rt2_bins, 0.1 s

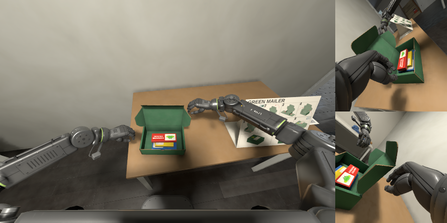R 544 -131 187, 13 52 -85, 22 82 53, 9, tips 13 29 104, 18 50 106, 3 50 106, -10 51 102, -23 52 92. L 395 185 149, 14 -27 -95, -47 83 -30, 9, tips 12 -28 104, 18 -50 106, 3 -50 105, -11 -50 102, -23 -52 92. Base. Head 0 49. Camera 131 0 663, 66 0 -75, 0 -100 0

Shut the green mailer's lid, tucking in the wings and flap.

0 128 128 128 128 128 128 226 128 128 128 128 128 128 128 128 128 128 128 128 128 128 128 135 137 131 124 127 126 225 128 128 128 128 128 128 128 128 128 128 128 128 128 128 128 128 128 128 128 128
